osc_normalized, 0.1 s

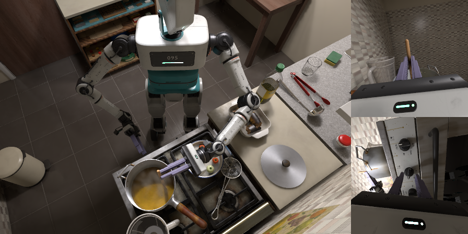R 436 -185 795, 87 49 0, -15 26 -96, 40. L 653 -45 1130, 45 -88 15, -89 -45 0, 11. Base. Camera 864 13 1978, -48 0 -88, 1 100 -1

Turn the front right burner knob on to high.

[0.000, 0.000, 0.000, 0.000, 0.000, 0.000, 0.38, -0.039, -0.025, -0.001, 0.000, 0.000, -0.014, 0.99, 0.000, 0.000, 0.000]
